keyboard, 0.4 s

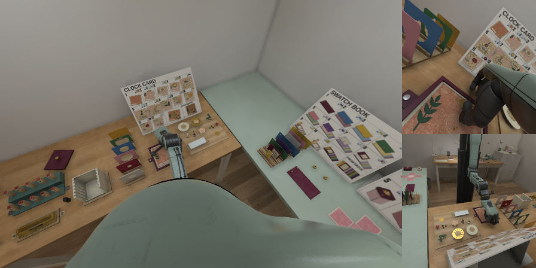R -234 828 497, -8 99 13, -52 -15 84, 19, tips 22 30 128, 23 84 131, 8 52 90, -13 48 79. Base. Camera 832, 0 83 56, 100 0 0

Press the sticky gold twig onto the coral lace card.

> d5 r16 s4 thumb 1 -1 1
